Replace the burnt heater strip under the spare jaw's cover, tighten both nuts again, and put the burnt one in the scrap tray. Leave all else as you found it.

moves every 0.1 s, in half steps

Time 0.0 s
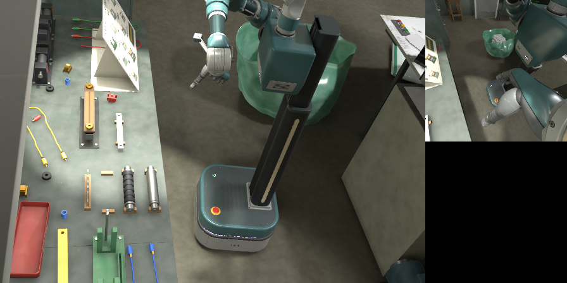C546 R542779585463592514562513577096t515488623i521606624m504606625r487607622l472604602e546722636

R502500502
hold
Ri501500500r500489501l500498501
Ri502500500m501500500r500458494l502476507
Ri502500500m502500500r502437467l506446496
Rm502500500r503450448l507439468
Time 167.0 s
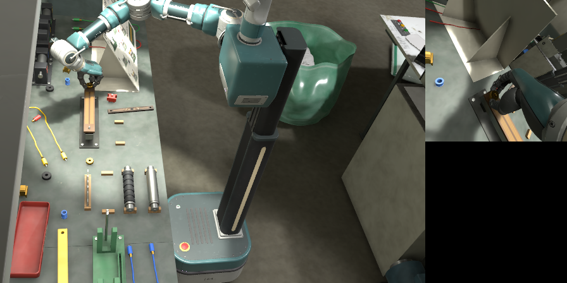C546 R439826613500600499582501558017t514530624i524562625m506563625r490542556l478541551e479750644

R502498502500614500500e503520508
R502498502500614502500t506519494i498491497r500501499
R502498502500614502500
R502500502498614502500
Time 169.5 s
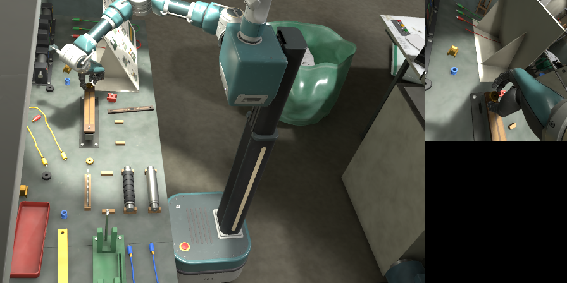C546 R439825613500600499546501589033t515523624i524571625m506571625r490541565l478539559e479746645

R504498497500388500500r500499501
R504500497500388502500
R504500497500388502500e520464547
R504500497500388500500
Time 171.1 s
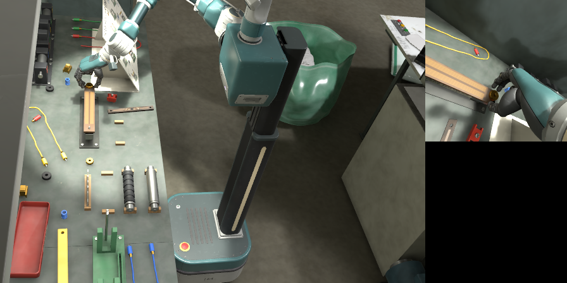C546 R440826613499600499400499494033t515523624i524571625m506571625r490540566l479539559e500740681

R502498500t500505500i500496500m500495500
hold
Rt500504500i500496500m501495500
Rt500504500i500496500m501495500
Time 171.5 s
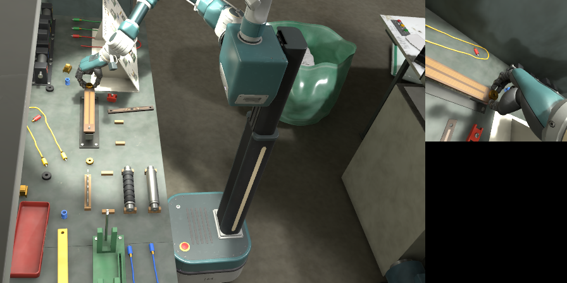C546 R440826613499600499400499494023t515528624i524566625m506565625r490540566l479539559e500740681

Rt500499500i500496500m500495500
Ri500496501m500500499
Rt500504499i499500500m500498499
Rt501512497i499497499m500495498r500501498l500500499
Rt501518495i498494497m499491497r500500497l500500497
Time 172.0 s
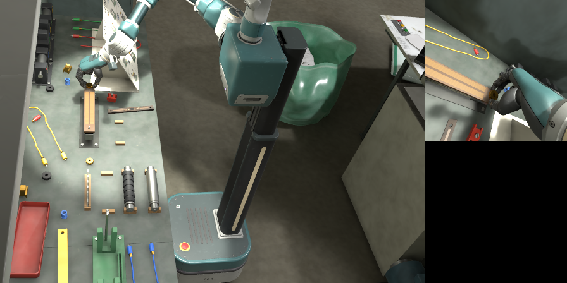C546 R440826613499600499400499495019t516529624i524564625m507563625r490540565l479539559e500740681

R502498498500504500500t501513497i499494498m499493498r500500497l501500497
R502498498500522500500t500512497r500500497
R502498498500546500500r500500497l501501498
R500498498500578500500r500500497l500500498
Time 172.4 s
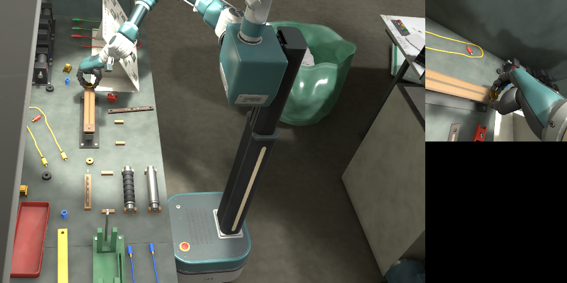C546 R440826613499600499401500516018t514530624i524564625m506563625r490540561l479540555e498741678

R500498498502600500500
R500498498502612500500t502514496i499494498m500493497r500501497l500500498
R500498498502614500500t502517495i499494498m500492496l500501498
R500498500502614500500t503518494i499493498m500491496r500501497l500501498
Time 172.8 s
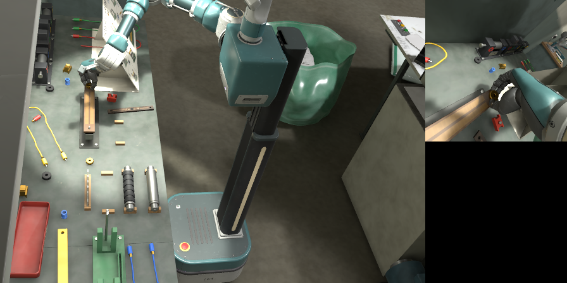C546 R440826612500600499433501574018t514530624i524563625m506562625r490541559l479540553e487746664

R498496500502614500500l500501498
R498496500502614500500r500501498e471522432
R500498500502614500500i499494498l500501499e473498431
R500498502502614502500e475476433
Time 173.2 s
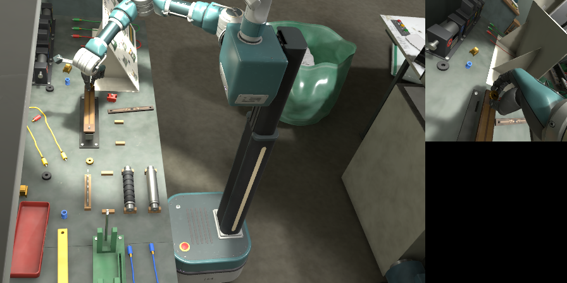C546 R440826612501600500515500599018t513530624i524562625m506562625r490542556l478542551e481749650

R498496502502616502500t504518494r499502499e481490444
R498496502500616502500e488508461
R500498502500616500500e494512475
R501498504500614502500
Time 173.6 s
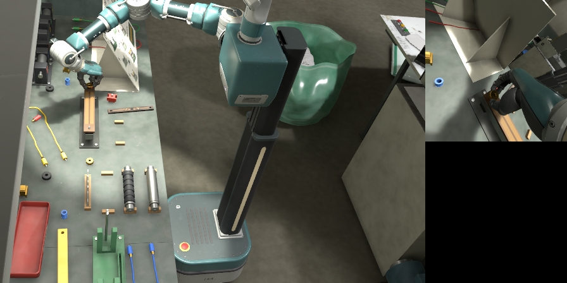C546 R439826612501600500582499558018t513530624i524563625m506563625r490543555l478542551e479749642

R501498504500614502500
R501498504500614502500
R501498504500616502500t505517495m500490496
R503498504500616502500
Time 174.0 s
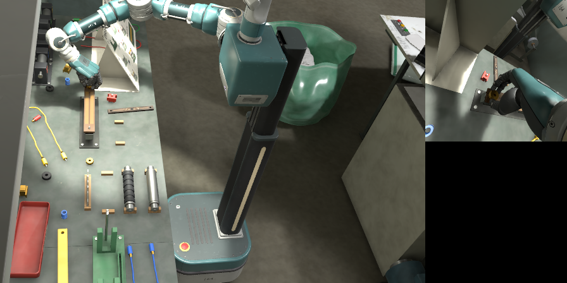C546 R439826612501600500598499482018t514530624i524563625m506563625r490543555l478542551e480753647

R503498504500608502500e530502574
R503498504500572502500
hold
hold
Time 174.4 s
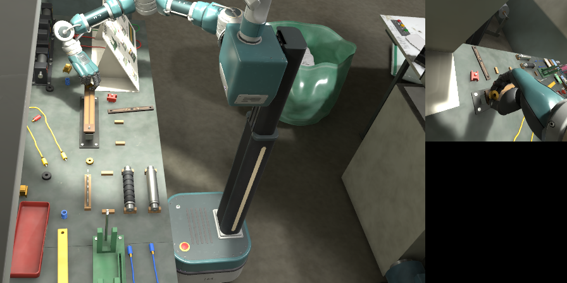C546 R439826613501600500583499444018t514530624i524563625m506563625r490543555l478542551e484753658

hold
R503496504t502509498i499497499m500495498
Rt499500500i500499500m500500501
Rt500499500i500501500m500501500
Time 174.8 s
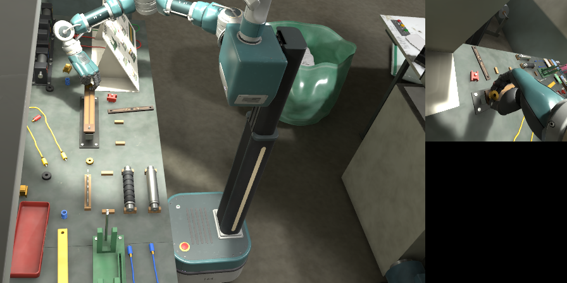C546 R440826613501600500583499444020t513529624i524564625m506564626r490543555l478542551e485752658

R503496504500498502500t500499500i500502500m500501500
R500496502498478502500t501498500i500503500m500502499
R500496500498454500500t501498500i500503500m500502499
R500498498500424500500t501495500i500504500m500505499r500498504l501498502
